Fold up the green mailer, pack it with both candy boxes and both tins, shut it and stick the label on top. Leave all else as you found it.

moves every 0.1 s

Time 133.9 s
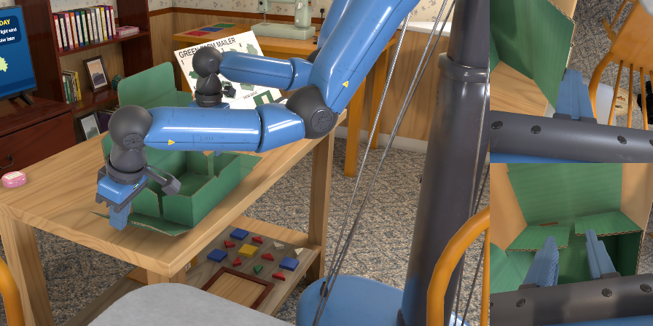C525 R477625537499600500591501459036e551577566 L438623451475594521460510409000e529571459

L509475519491503495500
L510477520490502497540
L511478521492500497540
L512480523495500496540
L512484525497500496540
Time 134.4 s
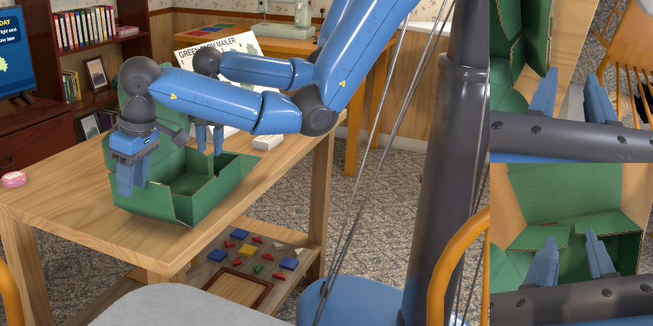C525 R477625537498600500591501459036e551577566 L444611462482598508458500409042e531573466

L512487528499500497535
L512492529500500498500
L512497529
L512504529500500499500
L511510528
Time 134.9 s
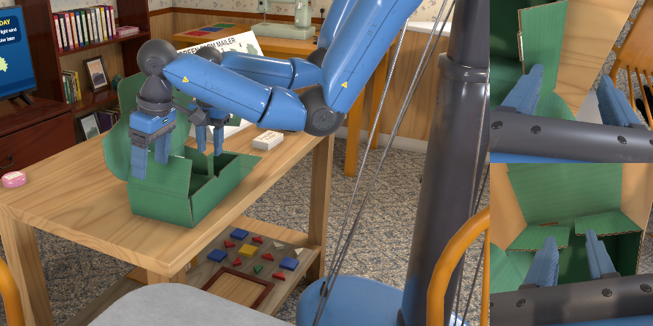C525 R477625537498600500591501459036e551577566 L451608477484598507458500409070e535575471

L510516524
L509522521
L507527518
L505529514
L504530510
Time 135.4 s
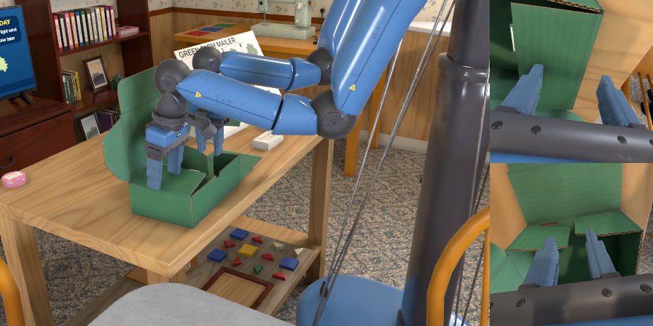C525 R477625537498600500591501459036e551577566 L455621487484598507459500409070e542578474

L502531507
L496529499501500502500
L489526491502500504500
L486524491503500507500
L485522494504500510500
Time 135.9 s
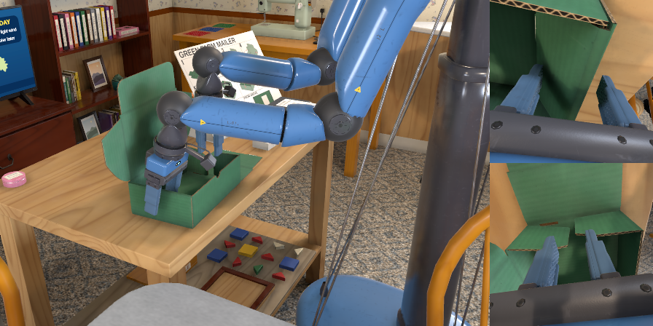C525 R477625537498600500591501459036e551577566 L452635485476597511458501409070e544579473

L487521498504500510500
L489518501504500509500
L493511501502500506500
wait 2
L499501500500500500494
hold
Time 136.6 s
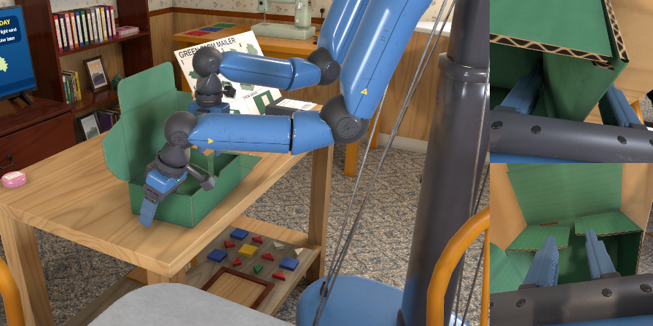C525 R477625537498600500591501459036e551577566 L448641485466593516458500409070e547580472

hold
hold
L499501500500499501494
hold
L499501500500500500494
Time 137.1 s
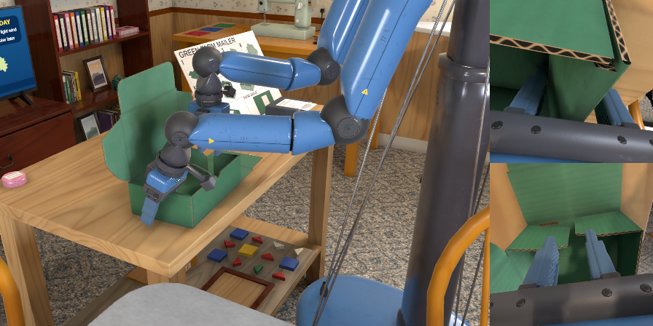C525 R477625537499600500591501459036e551577566 L448641485466593516459500409059e548580472

hold
L498502499500500500494
hold
L498502498499500501494
hold
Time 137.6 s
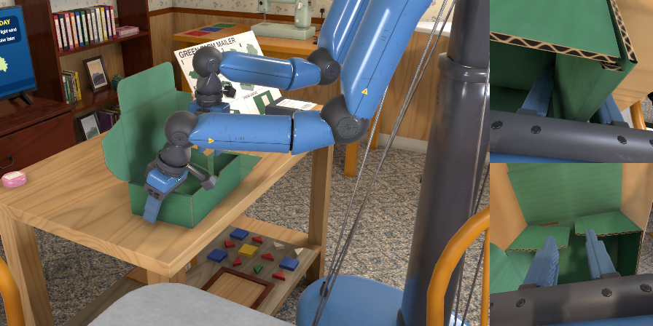C525 R477625537498600499591501459036e551577566 L449640486466593516458501409043e547580472

L497502498499500500494
hold
L497502497499499501494
hold
L497502496499500501494
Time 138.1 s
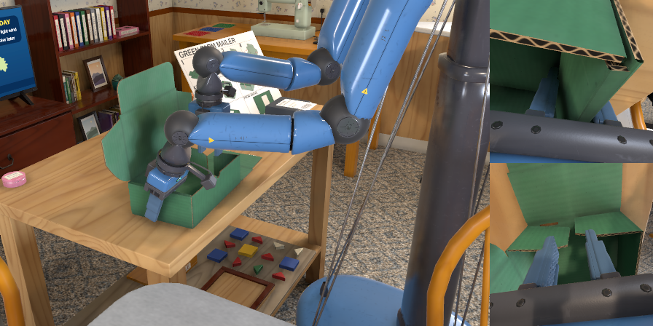C525 R477625537498600499591501459036e551577566 L449640486467593517458501409033e547580472

hold
L496503496498500501494
hold
L496503496499499501494
hold
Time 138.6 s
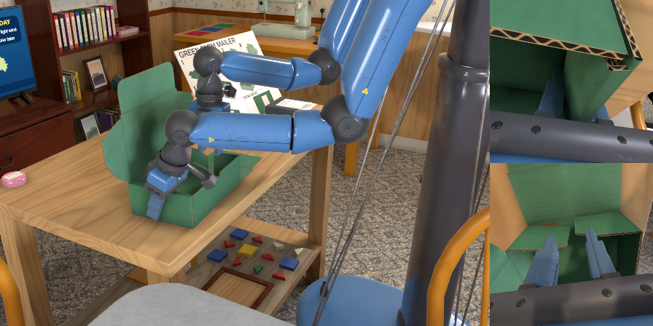C525 R477625537498600499591502459036e551577566 L449640486467593517459501409020e547580472

L497503497499500501494
hold
L497503497498500501494
L496503495495500503500
L495503493492500504494
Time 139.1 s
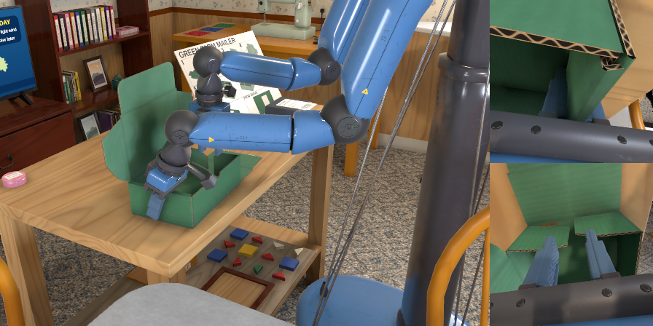C525 R477625537498600500591501459036e551577566 L449640486466593515459499409016e548580472

L494504493492500504500
L495505493492500504500
L495509494
L495513495496500502500
L495520495
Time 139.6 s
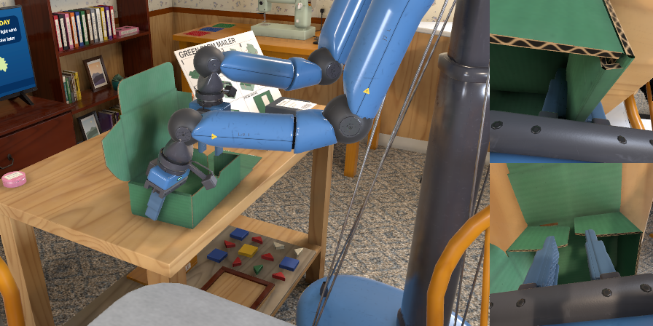C525 R477625537498600499591502459036e551577566 L448640485463592509458492409016e548580473

L496525495
L496525495
L496524495498500501500
L498517498502500498500
L499509501507500496500
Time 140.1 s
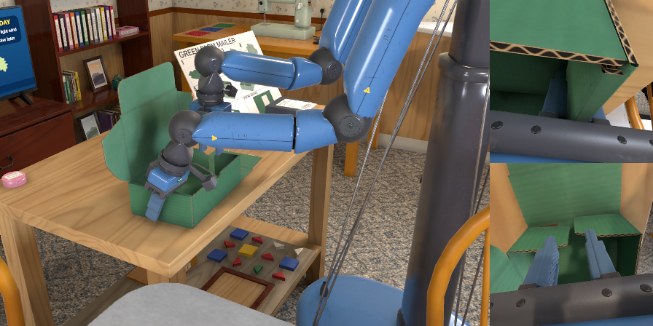C525 R478625538498600500591502459036e551577566 L448641485463592511459495409015e548580473

L499508501505501497504
L498507500502501500504
hold
hold
hold
hold
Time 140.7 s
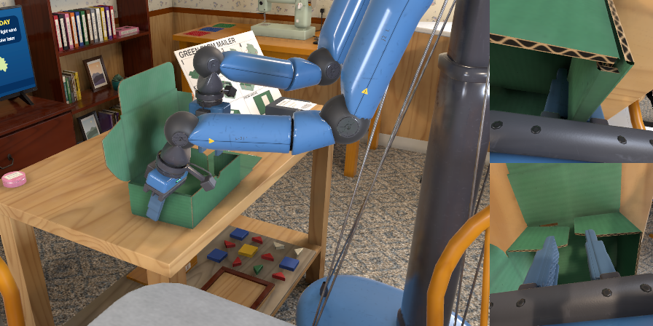C525 R477625537498600500591501459036e551577566 L448641485466593515458500409013e547580472

R498497506501501499500
R497484512502502501464
R498480516501508502500
R503485517500514501500
R506493516500517500500
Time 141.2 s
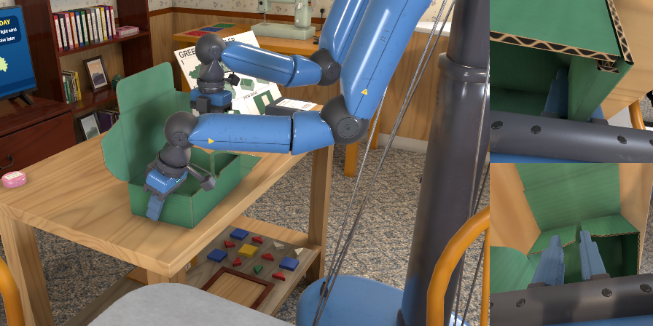C525 R478618544497600501586503449016e553578568 L448641485466593516458500409013e547580472

R506498516500518499500
R506499515500519499500
R506500515500519499500
R507500515500518499500
R507500514499518500500
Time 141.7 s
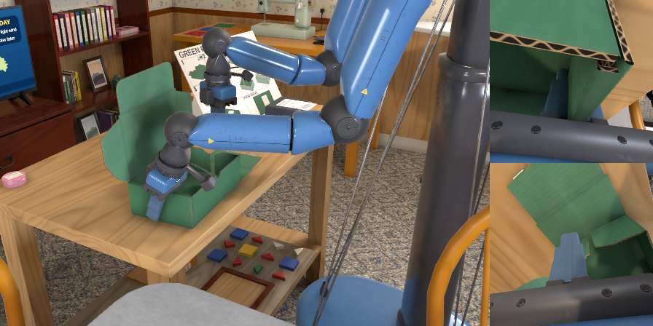C525 R482617552498600501563502422000e557580572 L448641485466593516458500409013e547580472

R506500514499518501500
R506500514499518501500
R507500515499518501500
R507501515499518500500
R507503515500518499500
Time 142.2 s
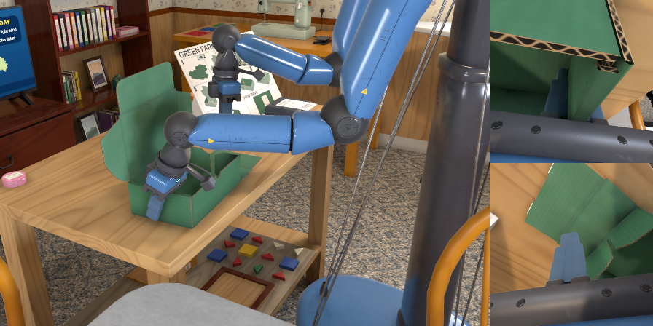C525 R487617561497600499532501405000e563582575 L448641485466593516458500409013e547580472

R506505514500518499500
R507508515500518498500
R507511516500518497500
R507513516500518498500
R507514516500518499500
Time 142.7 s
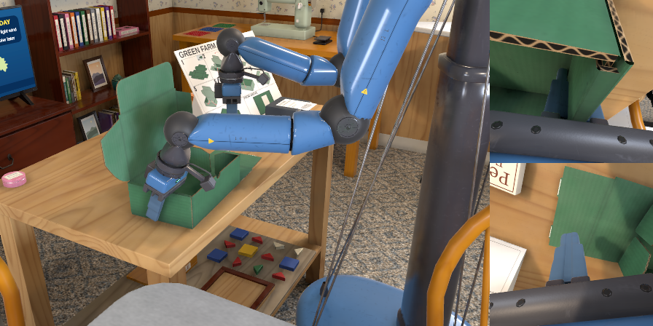C525 R491621570500600500498500400000e568583577 L448641485466593516458500409013e547580472

R508515516500518500500
R508516516500518500500
R507515515501517499500
R505513513501515500500
R503508508500509500500
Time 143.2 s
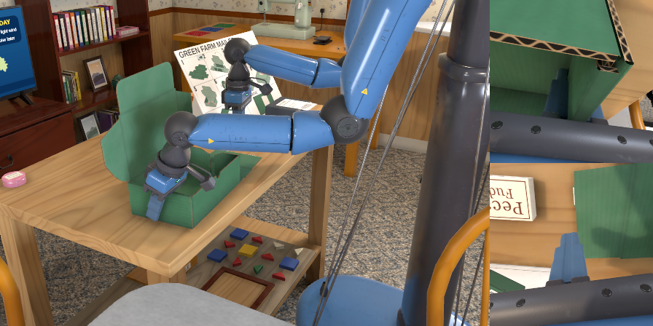C525 R496629578500600500466500406000e574583578 L448641485466593516458500409013e547580472

hold
hold
hold
R499511499
R499521499
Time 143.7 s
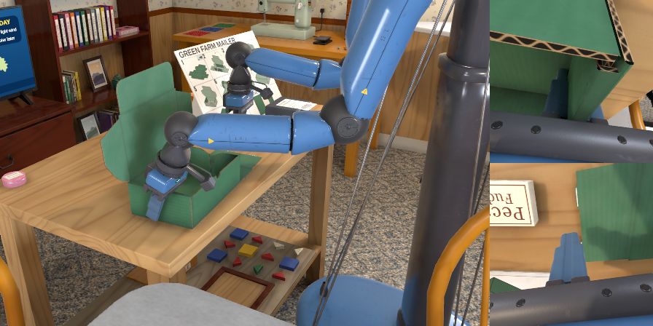C525 R496633579500600500463500407000e575583578 L448641485466593516458500409013e547580472

R499525500
R499525500500501500500
R499521499 L498507500500500500500
R498515498
R497508496
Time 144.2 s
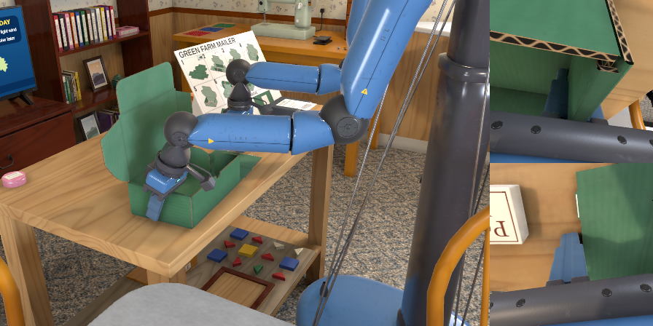C525 R496643578500600500463500407000e576583578 L448641485466593516458500409013e547580472

R496503494
R496501494
R496500495
R496499495501500503500
R497497496502500506500
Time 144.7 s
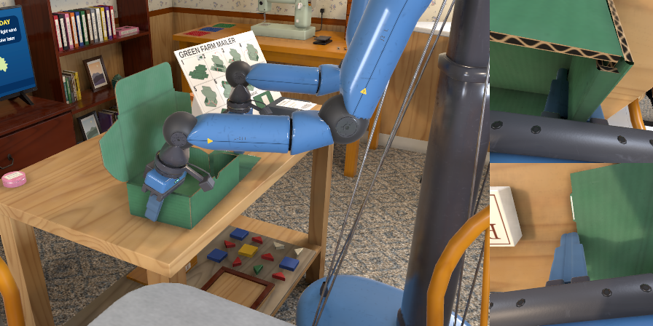C525 R495643577497600502462501407000e576583578 L448641485466593515458499409013e547580472

R498496497503499510500
R497496497505499514500
R497497497506499515500
R497498497505499515500
R497498497505499516500
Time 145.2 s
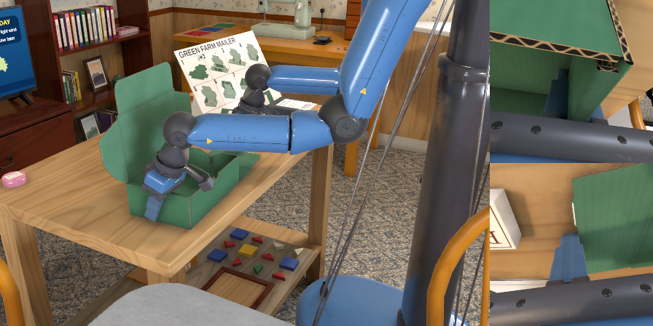C525 R495642577473596512462501407000e588583579 L447641485466593515458499409013e547580472

R497496497504500515500
R496492497499503511500
R495488497494505507500
R495483495492505503500
R495478494492504501500
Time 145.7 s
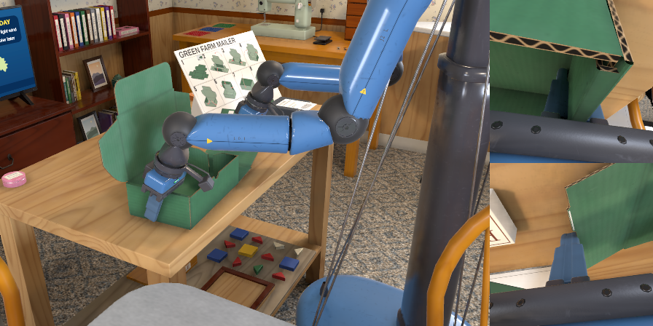C525 R494635575461591510456491411000e596583580 L447641485466593515458499409013e547580472

R494474491494501499500
R493473489496499496500
R492472486498497493500
R491472483500496491522
R491474481502498490500
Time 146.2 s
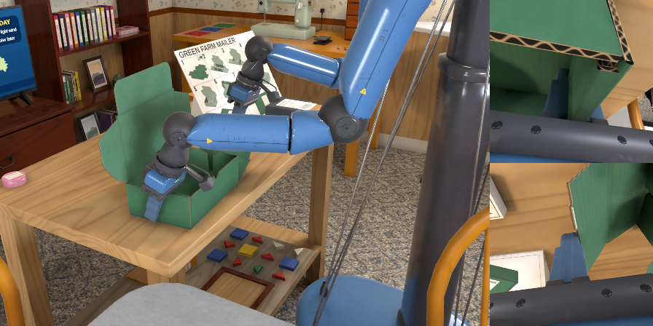C525 R491620568471596505458492410000e586584579 L447641485466593515459499409013e547580472

R491476479504499490540
R490477477503499492540
R489479476500500493540
R488482475499500495540
R487485473499500498532
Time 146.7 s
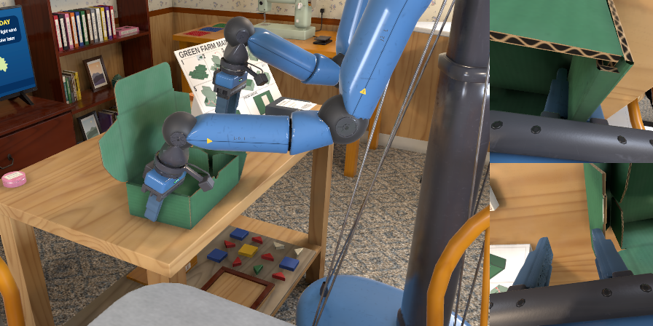C525 R486609556483598508458500409059e567582574 L447641485466593515458499409013e547580472

R486491472
R486496472
R486503472500500499500
R486509473
R488516476
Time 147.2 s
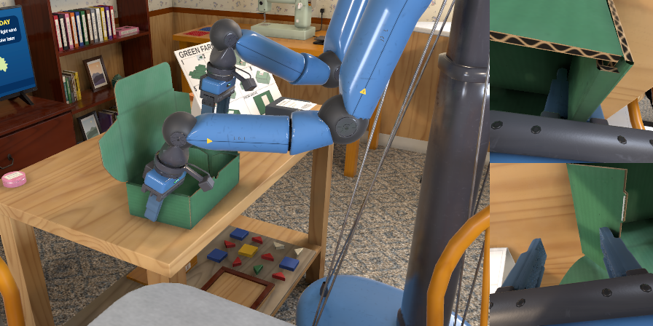C525 R478610540484598508458500409070e557579567 L447641485466593515458499409013e547580472

R489521480
R491526484
R493528487
R495530490
R496530494
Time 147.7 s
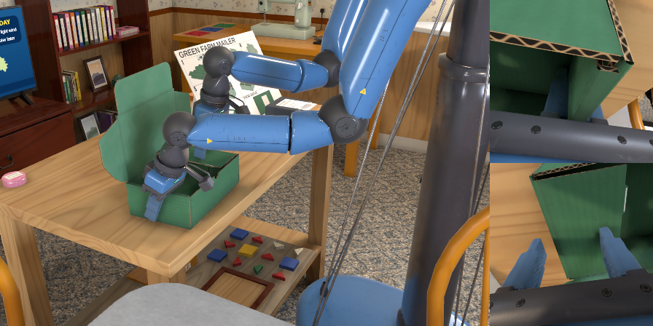C525 R475624533484598508458500409070e555578564 L447641485466593515458499409013e547580472

R498528503501500501500
R500525512502500504500
R499523516503500507500
R496522515504500509500
R493520511505500510500
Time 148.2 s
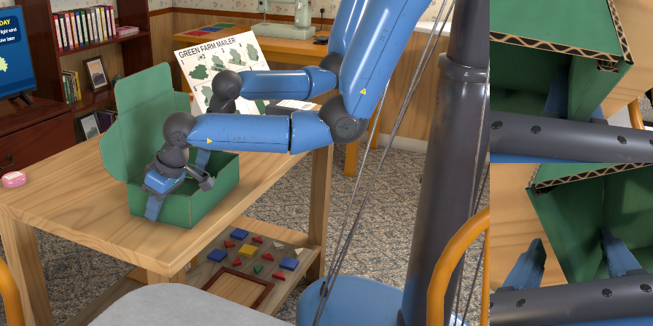C525 R474637538473595512458500409070e560580567 L447641485466593515458499409013e547580472

R492518507505500509500
R495511504503500506500
R498504502
hold
R499501501500500500494
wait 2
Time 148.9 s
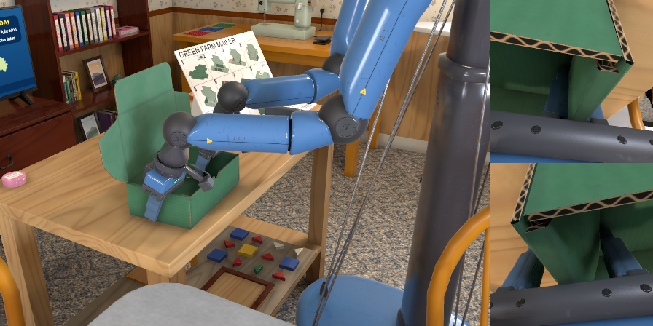C525 R472641540466593515458499409070e563581568 L447641485466593515458499409013e547580472

hold
hold
R499501500501500500494
hold
R499501500500500500494
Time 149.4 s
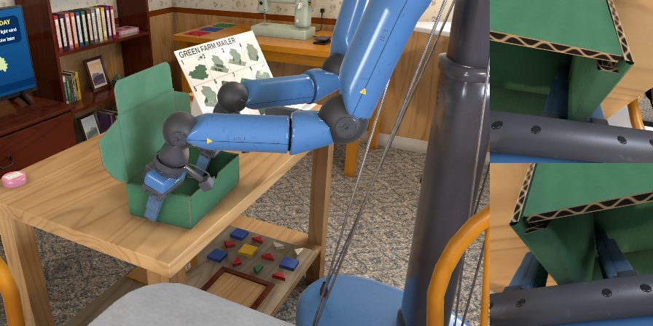C525 R472641540466593516458500409058e562581568 L447641485466593515458499409013e547580472

hold
R499501501500500500494
hold
R500501503501500500494
hold
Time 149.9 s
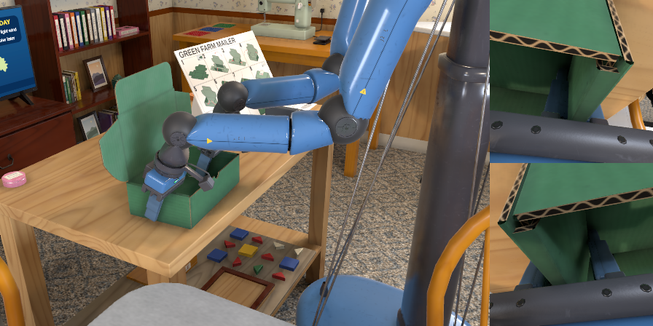C525 R472640539465593515459499409042e563581568 L448641485466593515458500409013e547580472

R500502503501500499494 L501507500
hold
R501502503501501499494
hold
R501502504501500499494
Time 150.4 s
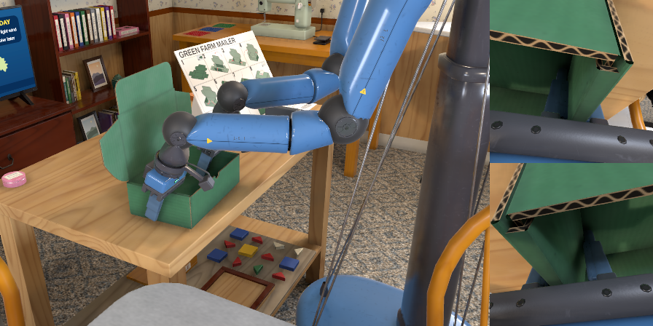C525 R472640539466593514458498409032e562581568 L448641485466593516458500409013e547580472

hold
R501502504502500499494
hold
R500502503502500500494
hold
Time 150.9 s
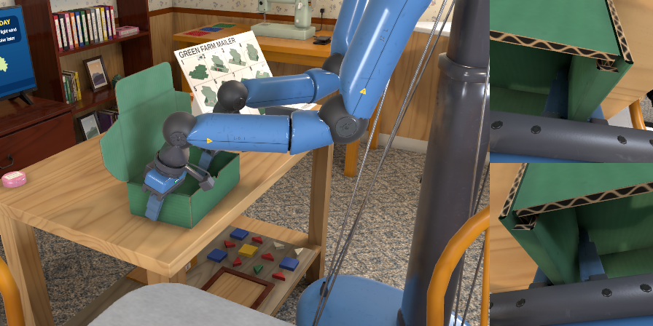C525 R472640539465593514458498409021e563581568 L448641485466593516458500409013e547580472

R500503502502500499494
hold
hold
R500503502502500500494
R500503504505500498500
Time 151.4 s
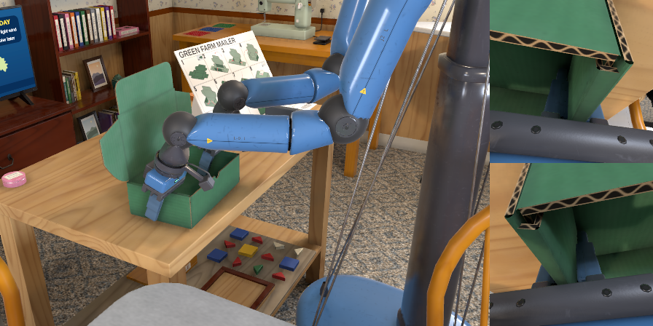C525 R472640540466593514458499409017e563581568 L448641485466593516458500409013e547580472

R501503506508500497500
R502503507509500496500
R502504507509500496494
R502508505507500497500
R501513504
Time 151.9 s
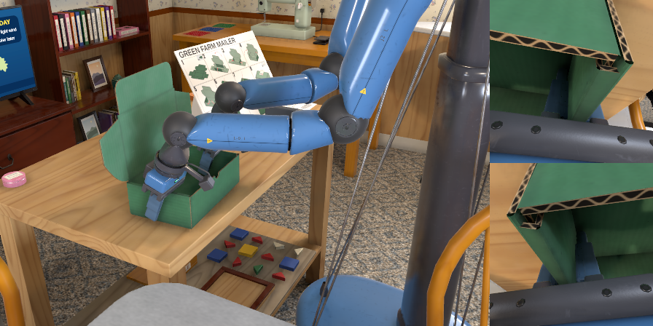C525 R473640541469593521459507409016e560580566 L448641485466593515458500409013e547580472

R501519504
R501524504
R501525504
R501522504504500498500
R500515501499500500500
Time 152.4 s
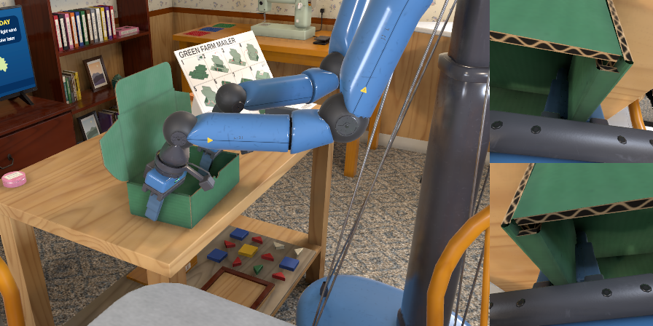C525 R473641541468592521458506410015e560580566 L448641485466593515458499409013e546579472

R499508498495500502500
R498507499497499502504
hold
R499506499500499501504
hold
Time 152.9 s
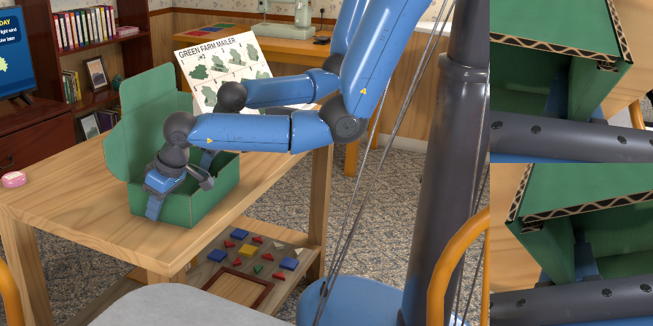C525 R472641540467593515458500409013e562581568 L448641485466593515458500409013e546580472

hold
hold
R499502500 L501503499
R498498500 L501499499
R496495501 L500496500500499500500
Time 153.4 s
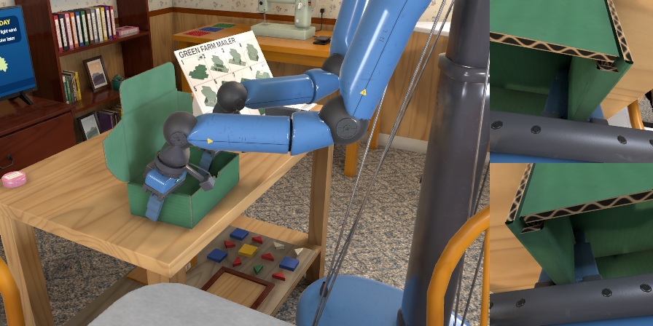C525 R472641540466593515459500409013e563581568 L448641485466593515459500409013e547580472

R495493503501498501500 L500494501500498500500
R493495505500497500500 L500496502500497500500
R490498506500495500500 L500498503500496500500
R486499508500494500500 L499499503500494500500
R484500509500493500500 L499500504500493500500
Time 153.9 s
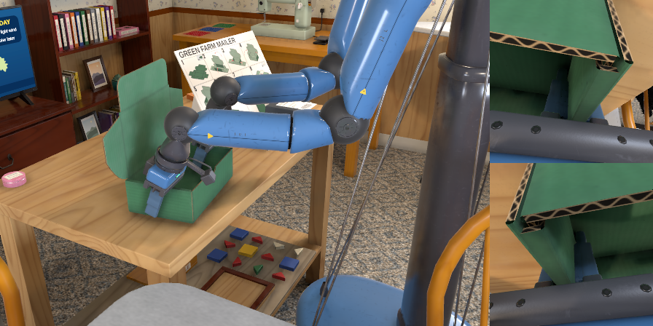C525 R466639544465593512467500405013e560580569 L447639486465593512468500405013e548580473

R482500509500492500500 L499500504500493500500
R482499509500492501500 L499499505500492501500
R481499510500492501500 L500499506500492501500
R482499510500492500500 L500499506500492500500
R482499509500493500500 L500499506500492500500
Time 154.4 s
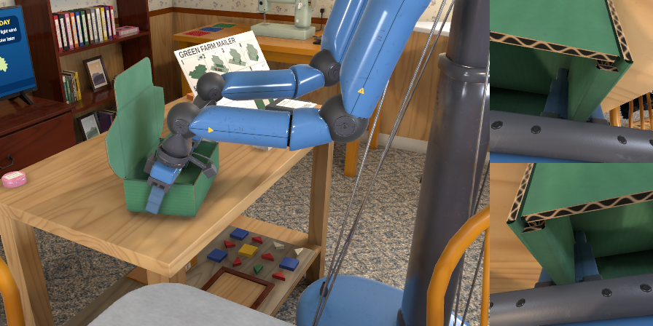C525 R456639549463593506484500401013e555579569 L447639489463593506484500401013e548580474

R483500507500493500500 L500500505500493500500
R486499506500494500500 L500500505500494500500
R489499505500496500500 L501500504500495500500
R492501504500497500500 L501501503500497500500
R494503503500498500500 L501503502500498500500
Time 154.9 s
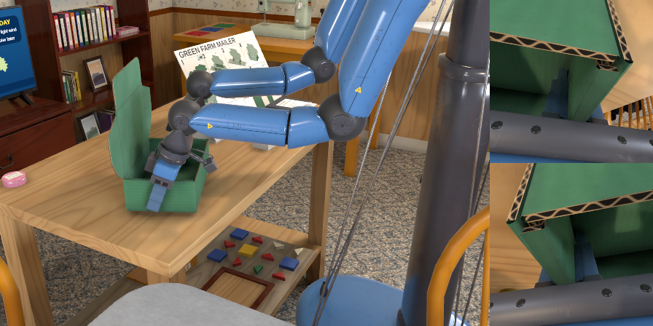C525 R450639551463593502494500400013e549577570 L447639491463593503494500400013e547580476

R497506501 L501506501
R499508500 L501508501
R500505500 L501505500
hold
L500503500
hold
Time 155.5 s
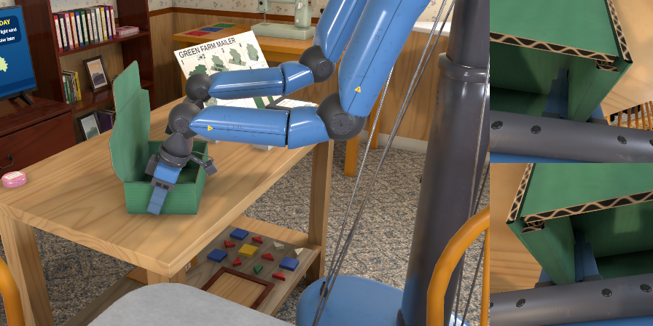C525 R449641552463593502495500400013e548576570 L447641492463593502495500400013e547580476

R499502500
R498501499500500501500 L499501500
R497499498500500501525 L498500500500500501525
L497499500
R498499499500500501500
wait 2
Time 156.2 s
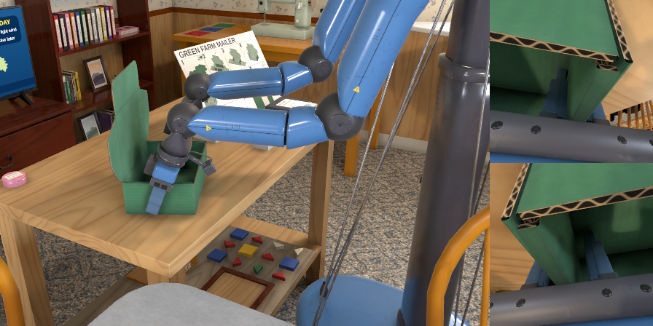C525 R448641551463593502495500400038e547576570 L446641492463593502495500400023e546579476

R501500500
hold
hold
R501498500 L501498500
R505486500500500499500 L505485500500500498500
